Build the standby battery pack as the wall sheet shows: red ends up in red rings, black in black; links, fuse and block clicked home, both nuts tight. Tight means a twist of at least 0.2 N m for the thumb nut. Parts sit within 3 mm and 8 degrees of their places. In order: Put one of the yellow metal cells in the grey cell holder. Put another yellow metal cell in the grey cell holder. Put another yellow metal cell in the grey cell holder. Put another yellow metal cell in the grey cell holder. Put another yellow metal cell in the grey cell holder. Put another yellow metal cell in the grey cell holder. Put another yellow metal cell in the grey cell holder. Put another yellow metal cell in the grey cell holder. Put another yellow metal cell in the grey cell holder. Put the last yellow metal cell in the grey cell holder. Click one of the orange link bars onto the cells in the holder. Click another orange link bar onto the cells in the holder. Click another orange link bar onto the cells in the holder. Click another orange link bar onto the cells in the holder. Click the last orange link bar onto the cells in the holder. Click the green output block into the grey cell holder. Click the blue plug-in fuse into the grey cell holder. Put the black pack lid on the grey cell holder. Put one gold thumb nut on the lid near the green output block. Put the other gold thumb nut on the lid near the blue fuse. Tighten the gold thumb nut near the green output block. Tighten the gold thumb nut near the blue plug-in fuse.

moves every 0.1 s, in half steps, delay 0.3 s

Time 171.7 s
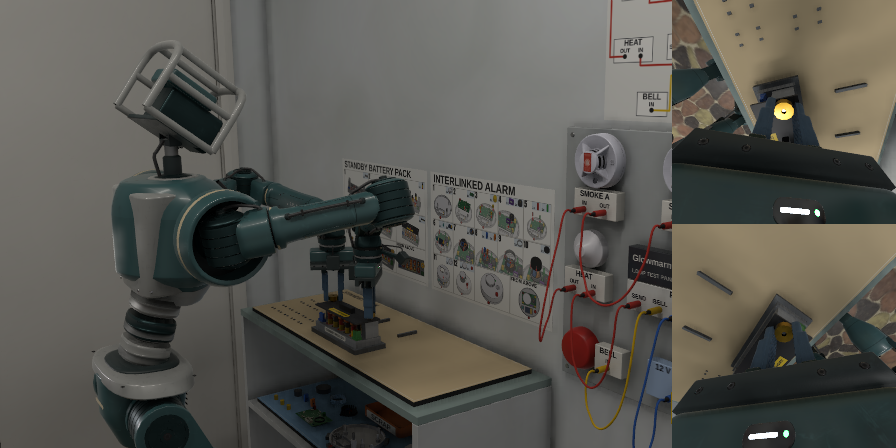C511 R517640685500600498469498405023e525562615 L493642723497600502600503494025e436573766

R498500503501624498500 L499500502499624502500
R498500503501626498500 L499500502499624502500
R501500503501626498500 L499500502499624502500
R501502503501624498500e495484504 L499500502499624502500e506494499
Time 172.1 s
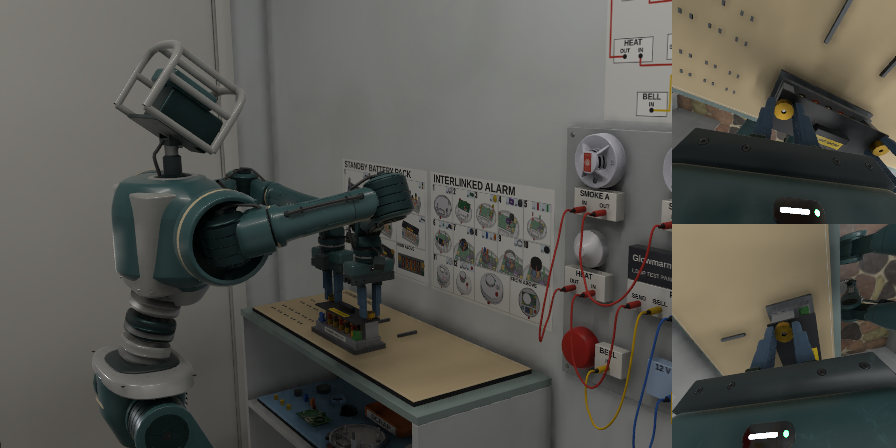C511 R517640685500600498407499464023e525560616 L493642723498600501557503418025e435573766

R501502503501624498500 L501500503499624502500
R501502503501624498500 L501500503499624502500
R501502503499624497500 L501500503499624502500
R501502503499624497500e492480512 L501500503499624502500
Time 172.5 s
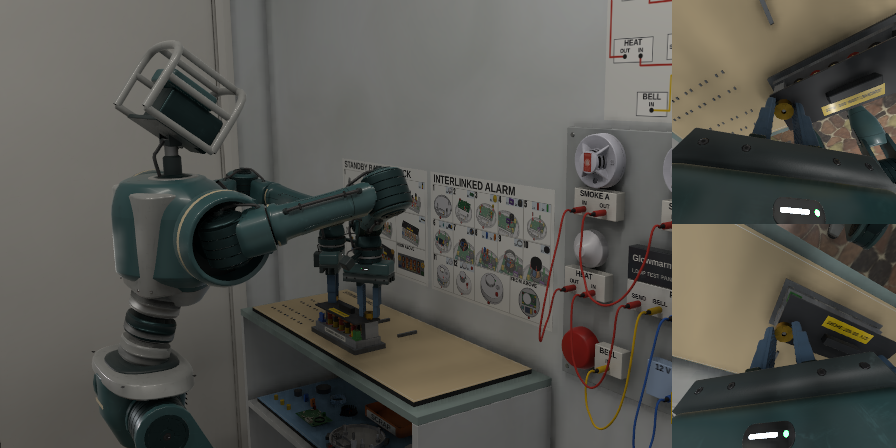C511 R517640685499600498408500540023e524557617 L493642723498600502483501401025e435573766

R501502503499624497500 L500500504498624503500
R501502503499624497500 L500500504498624503500
R501502503501624498500 L501500503499624502500
R499502502501624498500e490476512 L501500503499624502500e501494498
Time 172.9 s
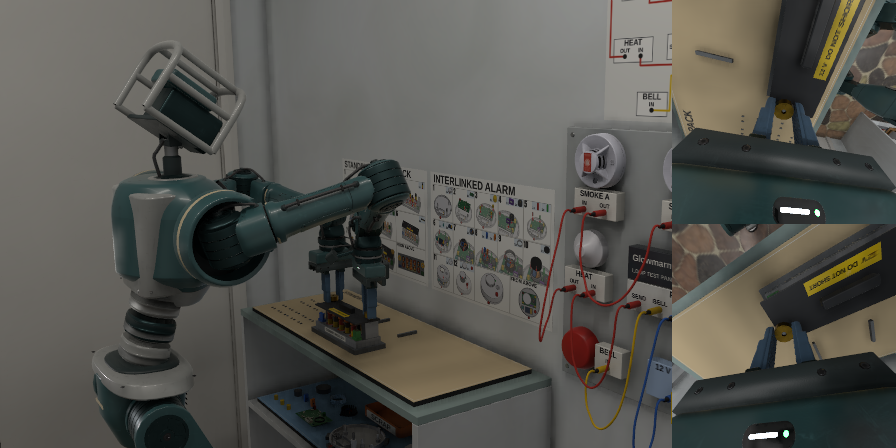C511 R517640685500600499484501599023e523554618 L493642723498600502408498461025e435573766

R499502502500624500500 L501500503499624502500
R499502502500616500500 L501500503499616502500
R499502502500576500500 L502500504499576502500
R499502502500530500500
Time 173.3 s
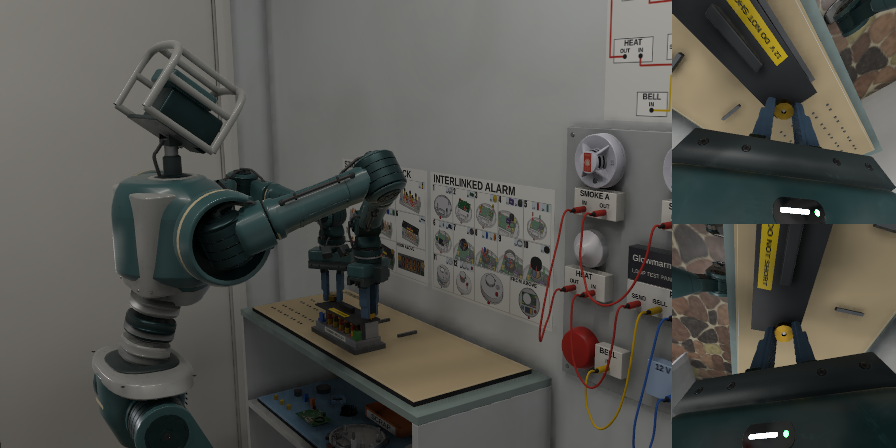C511 R517640685500600499567501575023e521550620 L493642723497600501411497546025e435573766

L502500504502504501500
hold
R499502502500500500511 L502500504502500501510
L502500504502500501509
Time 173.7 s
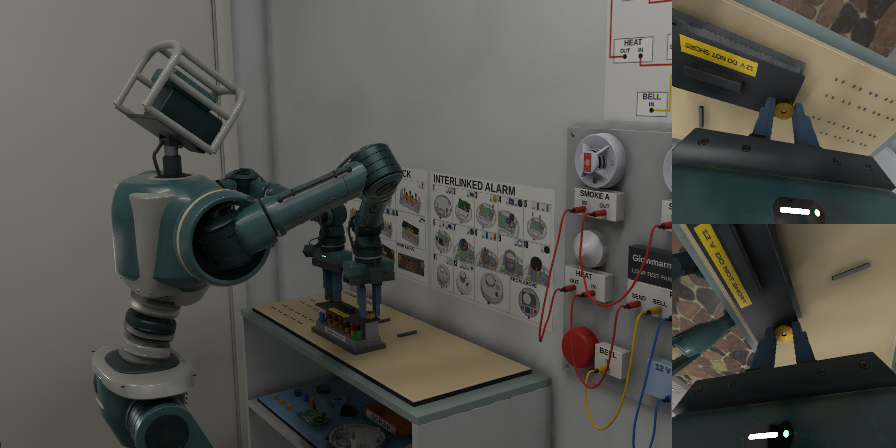C511 R517640685500600499592501538023e520547622 L493642723497600501440497580025e435573766

hold
hold
R501498498500494500500 L498500499501494498500
R500498500500470500500 L500500500501470498500
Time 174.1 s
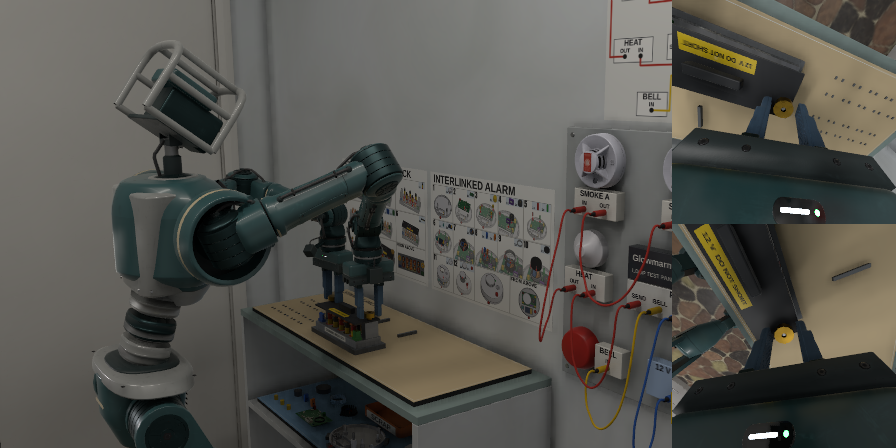C511 R517640685500600499593501538034e520547622 L493642723497600501441497580034e435573766

R500500500500442500500 L500500500500440500500
R500500500500414500500 L500500500500410500500
R501500498500396500500 L500500500503388499500
R500498500500388500500e505512492 L500500500503378499500e501494498
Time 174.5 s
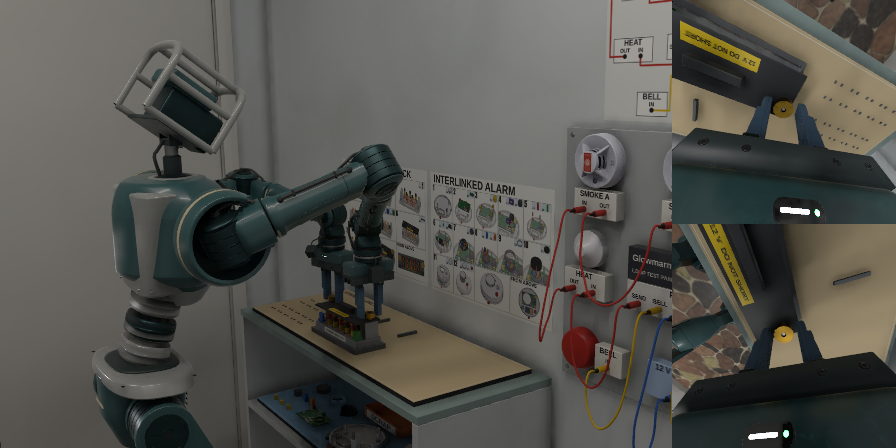C511 R517640685500600499589501545034e520547621 L493642723497600502434497575034e435573766

R500500500500386500500 L501500498501376498500
R500500500500386500500 L500500500501376498500
R500500500499386502500 L500500500503376499500
R500500500499388502500 L500500500503376499500
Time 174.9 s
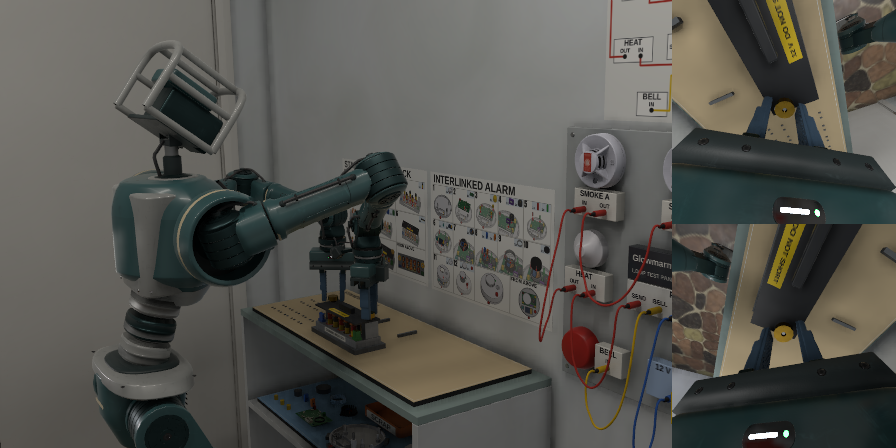C511 R517640685500600499540501592034e521551620 L493642723497600502401496511034e436573766

R502500501502388501500 L500500500501376498500
R500500500502386501500e505514492 L500502500501376498500e500496500
R500500500500386500500 L500500500501376498500
R500500500500386500500 L500500500503376499500
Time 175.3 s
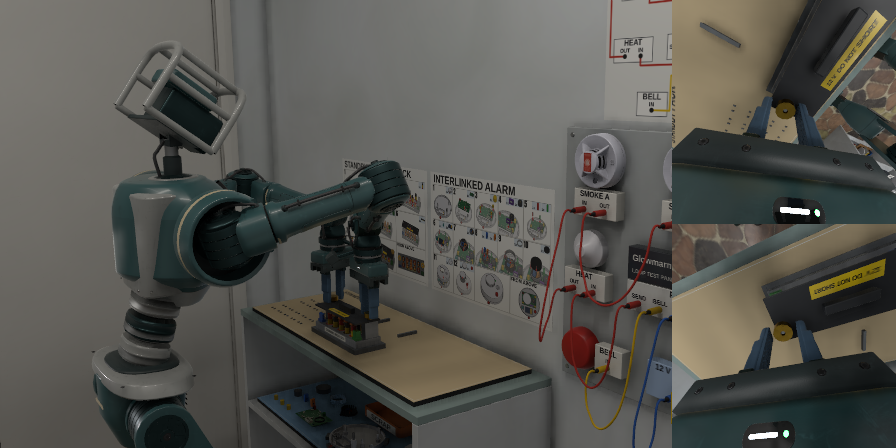C511 R517640685500600498452502587034e523554618 L493642723497600502437499422034e436573766

R500500500499386502500 L500500500503376499500
R500500500500386500500e502508497 L500500500503376499500
R500500500502388501500 L500500500501376498500
R500500500500388500500e503506492 L500500500501376498500e500494500
